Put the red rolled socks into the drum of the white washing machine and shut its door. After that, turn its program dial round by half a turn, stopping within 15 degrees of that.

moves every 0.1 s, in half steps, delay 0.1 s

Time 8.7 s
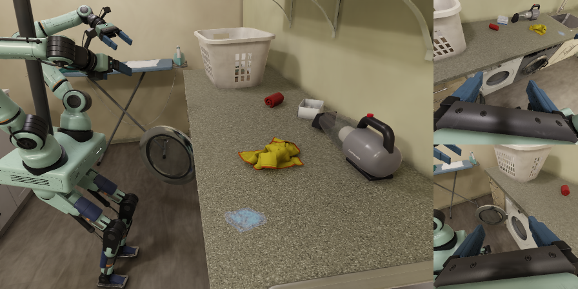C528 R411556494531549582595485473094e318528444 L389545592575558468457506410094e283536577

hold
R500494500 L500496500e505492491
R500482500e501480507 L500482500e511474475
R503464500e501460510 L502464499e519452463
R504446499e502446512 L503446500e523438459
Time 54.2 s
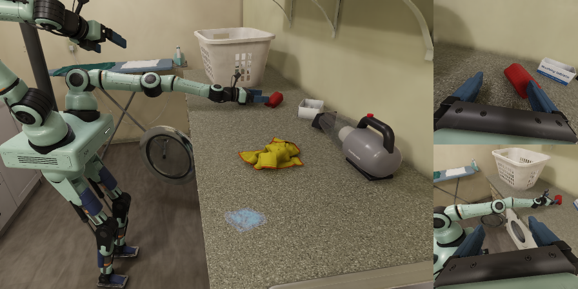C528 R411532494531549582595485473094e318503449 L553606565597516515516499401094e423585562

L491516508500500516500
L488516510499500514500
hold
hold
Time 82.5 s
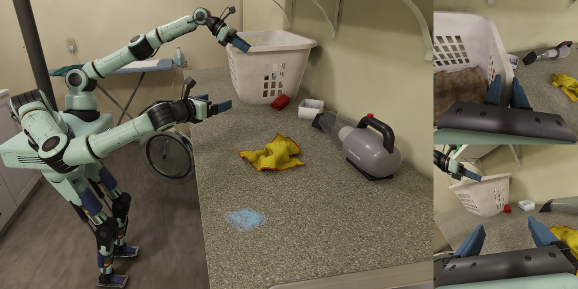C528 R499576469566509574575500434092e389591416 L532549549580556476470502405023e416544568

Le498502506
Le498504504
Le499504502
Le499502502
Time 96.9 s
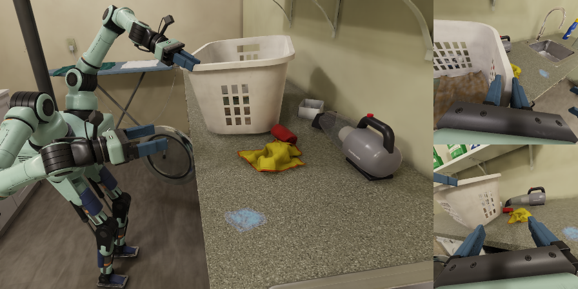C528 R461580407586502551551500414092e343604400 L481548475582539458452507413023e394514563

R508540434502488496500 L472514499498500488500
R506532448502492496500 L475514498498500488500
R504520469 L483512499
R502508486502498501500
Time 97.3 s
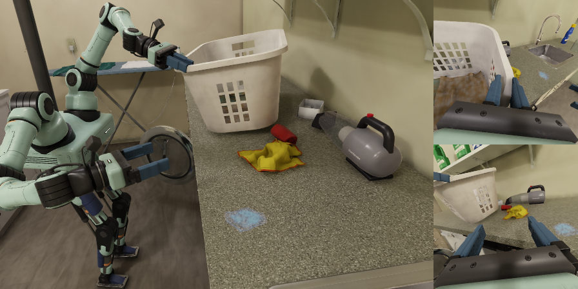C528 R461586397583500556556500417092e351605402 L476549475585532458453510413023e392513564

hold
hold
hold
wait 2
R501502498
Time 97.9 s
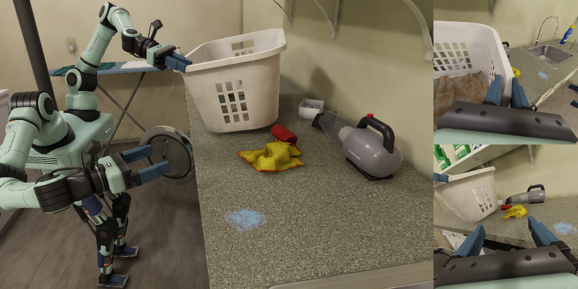C528 R462586397582500557557501418092e351605402 L476549475585532457452510413023e392513564

R502502496
hold
hold
hold
L494510498499498497500
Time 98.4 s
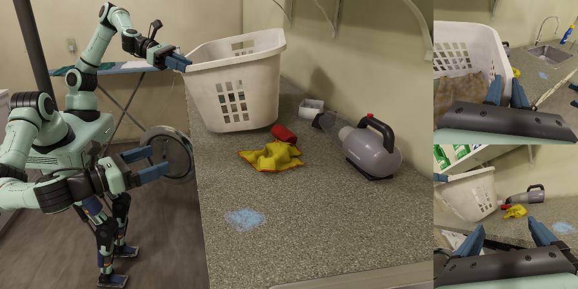C528 R462586397582500557557501418092e351605402 L476549475585532457452510413023e392513564

L487510499496498494500
L483508499498498490500
L483508499496500490500
L484508498498502490500
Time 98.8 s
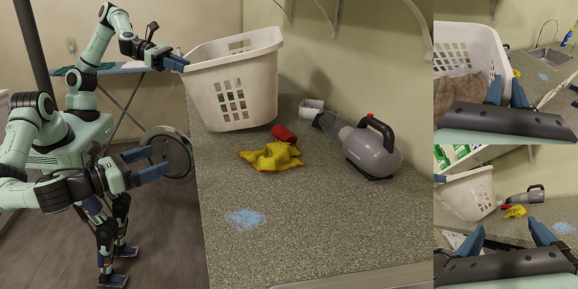C528 R462586397582500557557501418092e351605402 L474549476587528458454511412023e391512565

L484508496496502488500
L487510495496502488500
L487510495496500488500
L489510495496500490500
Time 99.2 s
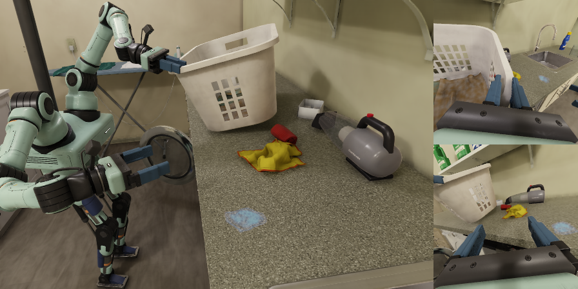C528 R462586397582500557557501418092e352605402 L471549476589521458455514412022e391512565

L489510495496502490500
hold
L498510495
hold
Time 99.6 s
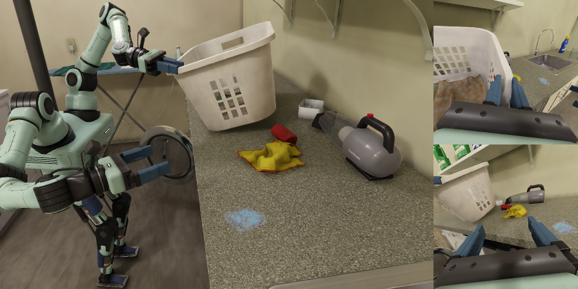C528 R462586397582500557557501418092e352605402 L469549476590516458456516412022e392513565

hold
L498510495497502497500
L496510494496500494500
L500510494496500490500
L513510495496502490500
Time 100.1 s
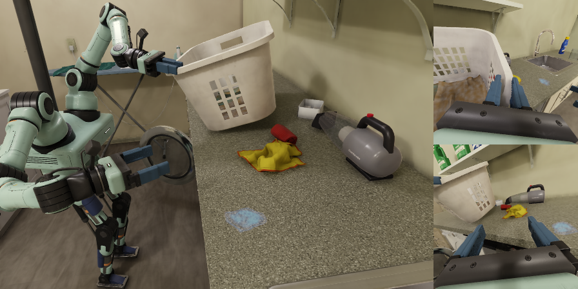C528 R462586397582500557557501418092e351605402 L469549475590513459458517411022e392513564

L524510495497502492500
L534512497496502494500
L540516497497500497500
L544520494497500497500
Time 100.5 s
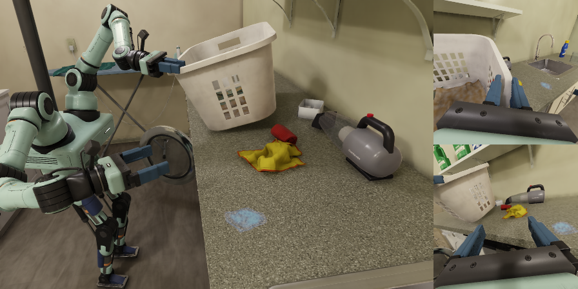C528 R461586397582500557557501418092e351605402 L472548474591508459458518411022e395515563

R504502500 L544524494
L544526494
L543528496496498500500
L542530498
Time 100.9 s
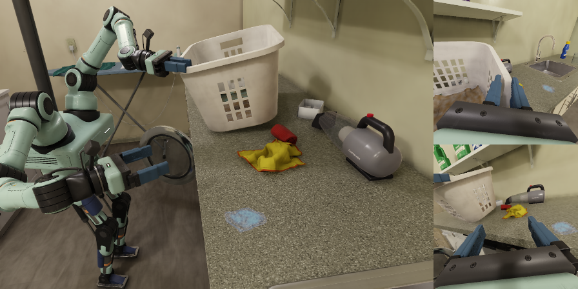C528 R461586397582500557557501418092e352605402 L478547472591507459459519411022e397517561

L532532500
hold
hold
hold
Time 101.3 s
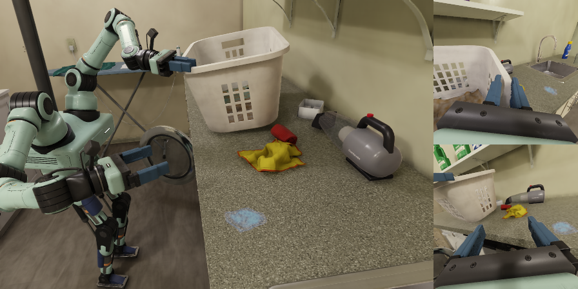C528 R461586397582500557557501418092e352605402 L480547472591507460459520411022e398518560

hold
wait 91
L524526510493500506500
L535518515491500511500
L550512521489500517500
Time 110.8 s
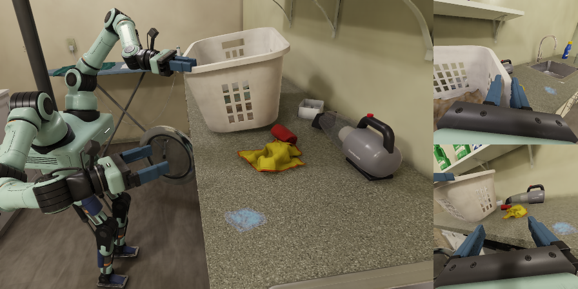C528 R461586397582500557557501418092e352605402 L482546472591509460459518411022e398518560

L555508525489502517500
L554498527489502517500
L547486528486500512500
L537468531481498505500
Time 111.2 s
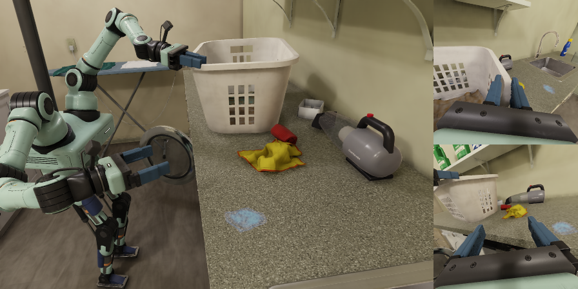C528 R462586397582500557557501418092e352605402 L490546476588520457454510412022e398518563

L528448531478498500500
L520436530479502498500
L517436527476506495500
L515444521477508493500
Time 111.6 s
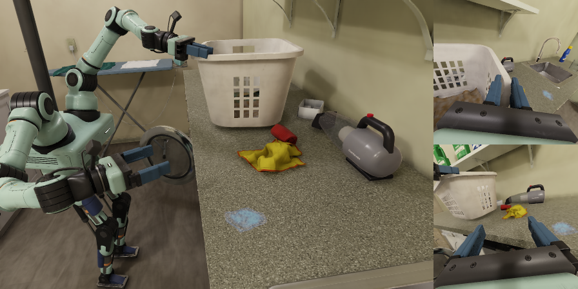C528 R462586397582500557557501418092e352605402 L495537482588518456455501411022e396517566

L514450519480508492500
L510466513485502494500
hold
hold
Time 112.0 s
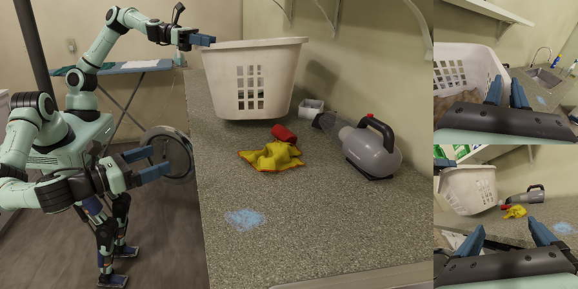C528 R462586397582500557557501418092e352605402 L496531484586513451451496413022e396516569

hold
hold
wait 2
L507494479
L513494458493496497500
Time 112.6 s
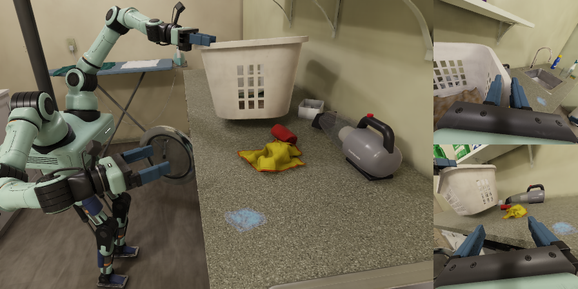C528 R462586397582500557557501418092e352605402 L497531484587513452452496413022e396517568

L519490432493496497500
L524488421491498496500
L527486418491498496500
L529486419
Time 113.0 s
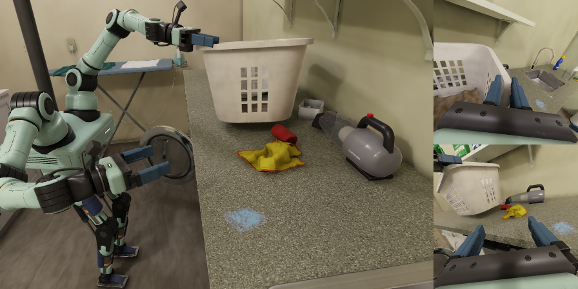C528 R462586397582500557557501418092e352605402 L500530472588514454455495411022e400521556

L531486420490498494500
L529484419490498494500
L528486423
L526488433492498494500
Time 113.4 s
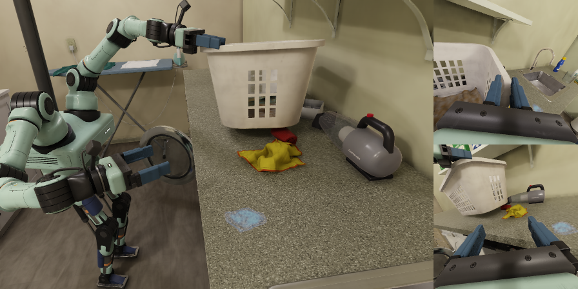C528 R462586397583500557557501417092e352605402 L505530458589515456457494410022e404530540

L522496453
L516500467494500493500
L511506479496500494500
L508510480498502495500
